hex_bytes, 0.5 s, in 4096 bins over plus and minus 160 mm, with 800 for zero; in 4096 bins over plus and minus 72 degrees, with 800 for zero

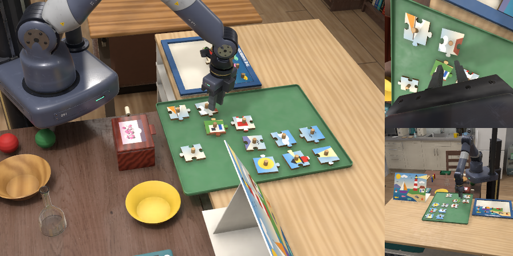R 104 944 1183, -5 100 5, 64 -1 77, 30. Base. Camera 1011, 2 66 75, 100 -3 0

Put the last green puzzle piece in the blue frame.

6BE6798C480F7A6733BB2800800800
